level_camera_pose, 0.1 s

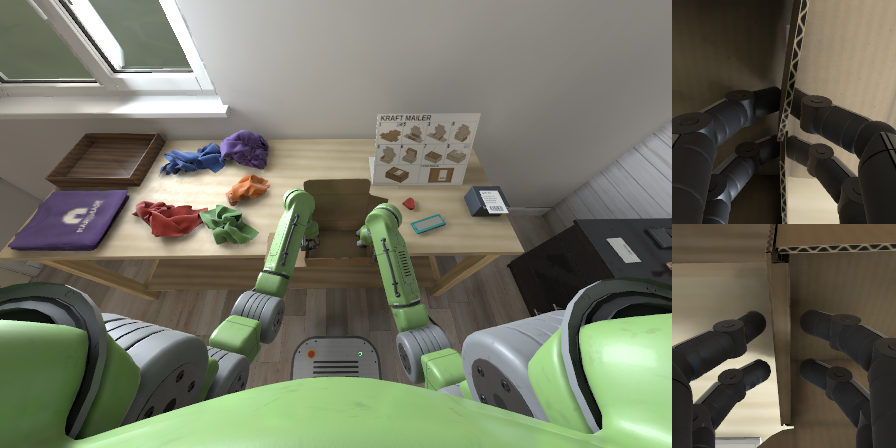R 123 732 382, 0 96 27, -100 0 -2, 21, tips 18 -19 147, 18 18 146, -18 18 146, -18 -18 146. L -107 765 389, 0 100 0, -100 0 -4, 0, tips 18 5 146, 18 -7 145, -18 -6 146, -18 6 145. Base. Head 0 58. Camera 1599, 0 85 53, 100 0 0
R531683345500596527400500498021t500500500i500500500m500500500r500500500 L473691347500600500400500496000t500500500i500500500m500500500r500500500 B500500500 E500500

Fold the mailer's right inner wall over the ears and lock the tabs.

R531686345500594534400501498012t500505500i500495500m500496500r500504500 L473692347500600500400500496000t502470479i499541469m499543467r499457464
